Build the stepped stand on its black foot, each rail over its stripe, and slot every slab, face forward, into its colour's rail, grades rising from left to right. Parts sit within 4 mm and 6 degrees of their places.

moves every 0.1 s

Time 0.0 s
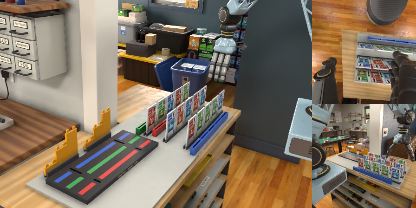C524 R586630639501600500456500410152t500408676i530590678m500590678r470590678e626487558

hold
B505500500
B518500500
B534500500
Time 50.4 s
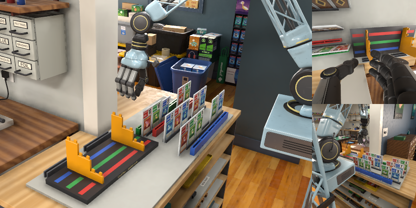C524 R481628556491599490436486424031t500472676i530526678m500526678r470527678e581495557

R540485553502533497500
R542495555502536497500
R542500555502537496500
R542505555501537496500
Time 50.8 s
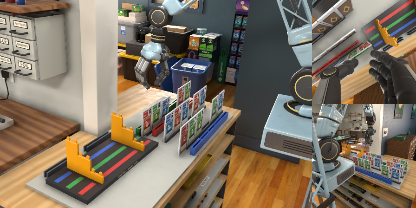C524 R499626578492600497406491467031t500472676i530526678m500526678r470527678e594487553

R541508555501537496500
R541510555501537496500
R541511555500536496500
R540514554500535496500
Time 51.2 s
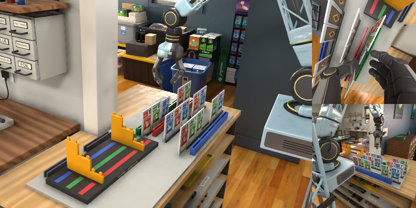C524 R518630601496600500402496520031t500472676i530526678m500526678r470527678e598486555

R539519553500533496500
R534526546500524497500
R529532538500514498500
R518531524
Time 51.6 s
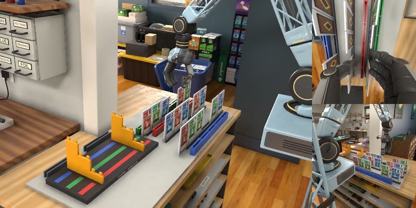C524 R532642619500600499413500549031t500472676i530526678m500526678r470527678e595490563

R508525511
R501515501501500500500
R500507499
R500503499
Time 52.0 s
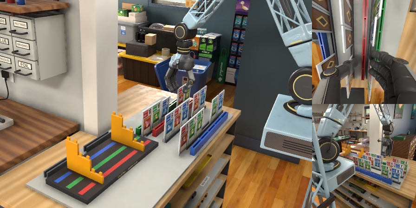C524 R533647620500600500413500550031t500472676i530526678m500526678r470527678e593493567

hold
R499500500
hold
R500501500
R500512499
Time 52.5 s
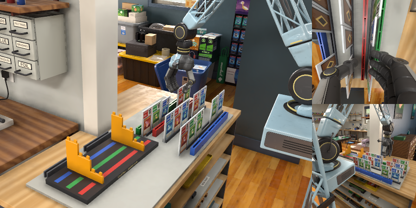C524 R533648620500600500413499550031t500472676i530526678m500526678r470527678e592493567

R500525499
R500539500
R500547500t500502500i500498500m500499500r500498500
R500551500i500499500
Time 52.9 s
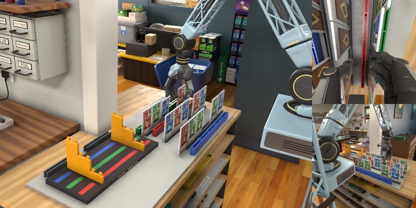C524 R533663620500600500413500550031t500472676i530526678m500526678r470527678e585500573

R499550500t500511497i500495499m500495499r500494499
R500540500t500502500i500498500m500498500r500498500
R500527500t500506498i500497499m500497499r500496499
R500513500t500499501i500500501m500500501r500499500
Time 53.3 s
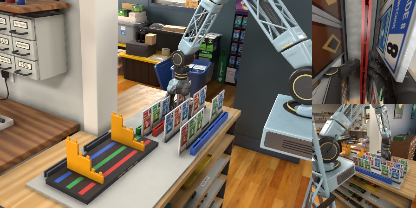C524 R533680620500600500413500549023t500477675i530523678m500523678r470523678e577510581

R500504500500500500500t500502501i500497500m500497500r500496500
Rt500497501i500497501m500497501r500497501
Ri500496501m500496501r500496501
Rt500498500i500496500m500497500r500501500
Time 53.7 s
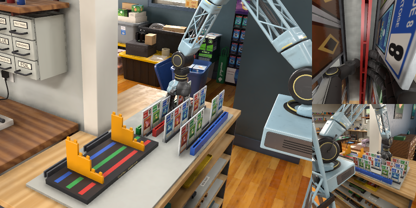C524 R533680620499600500413499549020t500476676i530519678m500519678r470519678e577510581

Ri500496500m500496500
Ri500495500m500496500
Ri500501500m500500501
Rt500512496i500495498m500496498r500495499
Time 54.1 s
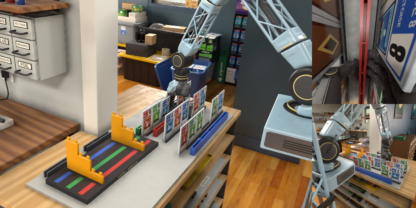C524 R533681620500600500413500550018t500475676i530516678m500517678r470519677e577510581

Rt500523491i500490496m500490496r500489497
Rt500530486i500485494m500485494r500485495
Ri500484494m500485494
Ri500483493m500484493r500485494
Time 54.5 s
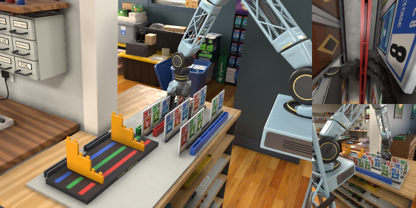C524 R533681620500600500413500550014t500479675i530516678m500516678r470517677e576511581

hold
hold
R500489500
R500476500
R501458499
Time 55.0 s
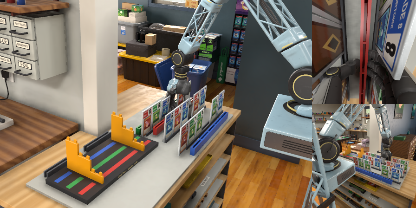C524 R533677620500600500413500549014t500479675i530516678m500516678r470517677e578508579

R501445499
R500438500
R499438498
R495447489
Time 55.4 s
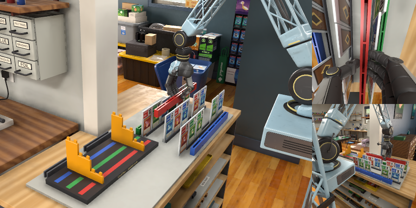C524 R533653620500600500413499550014t500479675i530516678m500516678r470517677e590495569

R489458477
R481471461
R474481449
R471489442500500500500
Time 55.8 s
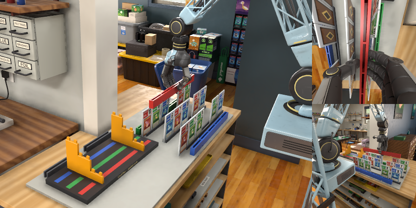C524 R525639605500600500413499550014t500479675i530516678m500516678r470517677e593489557

R470494440500500501500
R470497440
R470498440500500501500
R470498440500501501500
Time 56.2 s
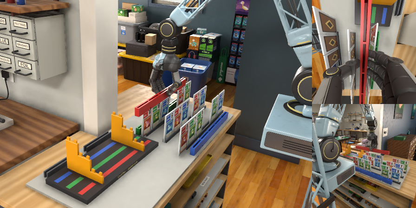C524 R512638580499600501413498550014t500479675i530516678m500516678r470517677e589487546

R470498440
R471499440
R471500440499500502500
R470502440500500502500
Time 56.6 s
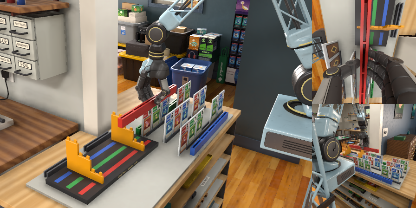C524 R498638555498600502414497551014t500479675i530516678m500516678r470517677e583489536

R470504440
R470508441500500501500
R471511442
R472517444500501502500
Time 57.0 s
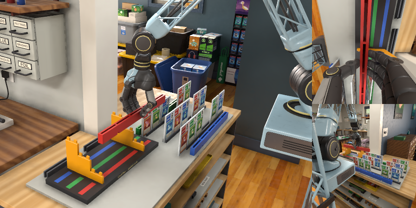C524 R485641530497600503414496551014t500479675i530516678m500516678r470517677e574494526

R473525447
R478535456
R484540468
R492535483
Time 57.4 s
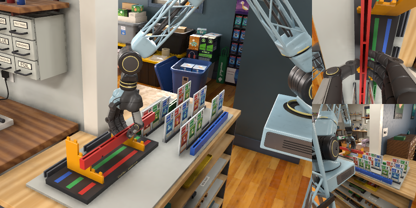C524 R475655512496600504414495551014t500479675i530516678m500516678r470517677e560504517

R497525493
R500515500
R501508501
R500504501
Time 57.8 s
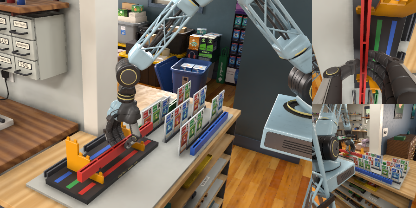C524 R474663510496600503414495551014t500479675i530516678m500516678r470517677e555508516

R500501501t500526488m500483493r500484494
hold
hold
hold
R500499500499500500500
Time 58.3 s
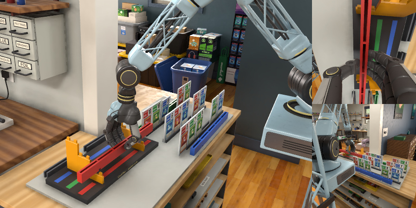C524 R474664510495600503414494551013t500479675i530516678m500516678r470516677e555508516

hold
R499500501499500499500
R499502501
R499504501
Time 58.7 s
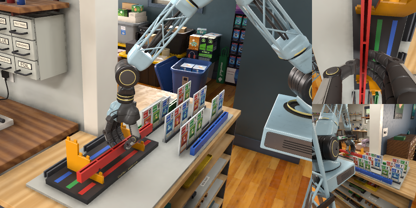C524 R473665510496600502414496551013t500479675i530516678m500516678r470516677e554509517

R501504500
R501504500
R501504500
R500504500
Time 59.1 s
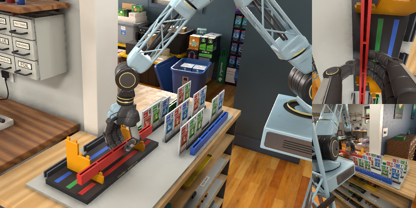C524 R473667510496600502414496551013t500479675i530516678m500516678r470516677e553510517

R500504500
R500504500
R500504500
R501504500
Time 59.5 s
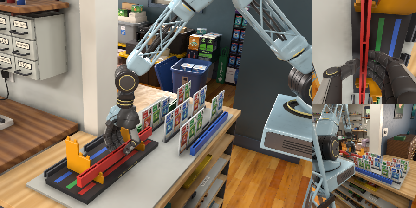C524 R473669510497600502414496551013t500479675i530516678m500516678r470516677e552512517

R501504500
R500504500
hold
hold
R500499500
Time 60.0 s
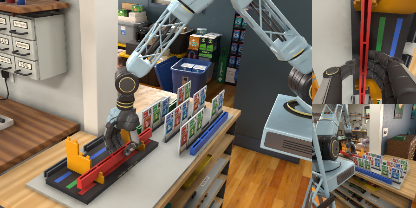C524 R473671510496600502414496551013t500479675i530516678m500516678r470516677e551512517

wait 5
R501500500t500513495i500491497m500491497r500492497
Rt500499500i500499500m500499500r500499500
Ri500501500m500501500r500501500
hold
Rt500500499i500501500m500501500r500501500
Rt500499500i500501500m500501500r500501500
Rt500497500i500503500m500503500r500503500
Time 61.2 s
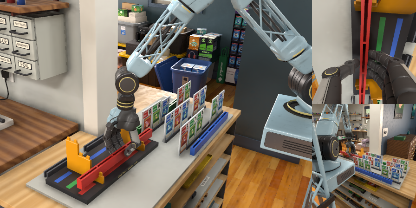C524 R473671510496600502414496551019t500476675i530518678m500518678r470519678e551512517

hold
hold
Ri500504500m500504500r500503500
Rt500500501
hold
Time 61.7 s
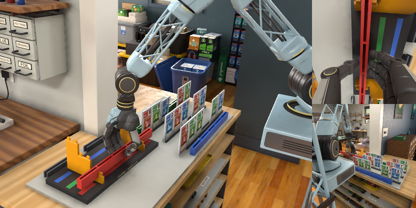C524 R474671510496600502414496551026t500474675i530523678m500523678r470522677e551512517

Rr500502501
hold
hold
R500488501t500497500i500503500m500503500r500503500
R501474503
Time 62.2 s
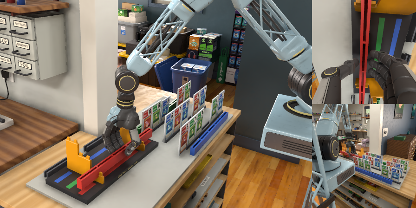C524 R473668510496600502414496551029t500473676i530525678m500525678r470525678e552512517

R505459513
R510452526
R514454543
R518462555500500499500
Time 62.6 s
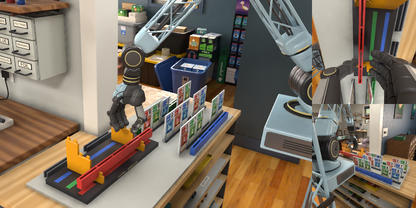C524 R478649523496600502414496551032t500471676i530526678m500527678r470527678e564500522

R520472563
R521478565500499498500
R522482567
R522484567
